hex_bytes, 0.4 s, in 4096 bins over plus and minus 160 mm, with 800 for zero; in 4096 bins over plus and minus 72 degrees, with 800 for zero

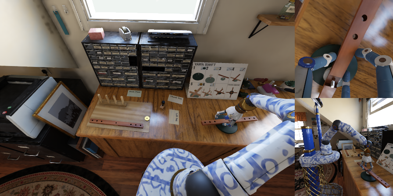R 527 721 382, -15 99 4, 0 -4 100, 50, tips 0 -26 146, 34 15 148, -27 23 147. Base. Camera 784, 0 78 63, 100 0 0

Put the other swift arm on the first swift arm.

7FD7FF8118008008009BD80076A8197B38367FA8107D0801800800800
